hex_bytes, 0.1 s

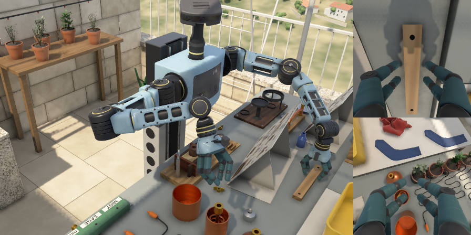R 144 697 783, 27 83 -48, -84 -5 -55, 21, tips 18 -18 131, 19 18 131, -19 18 131, -19 -18 131. L 620 969 1144, 0 100 0, 77 0 -63, 48, tips 18 32 131, 19 -32 131, -19 -32 131, -19 32 131. Base. Camera 1008, 1 53 85, 100 -3 0

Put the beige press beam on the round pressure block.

800800800800800800CFC8008008008008008008008008008008008007FC803857800800800922800800800800800800800800800800800800800800800
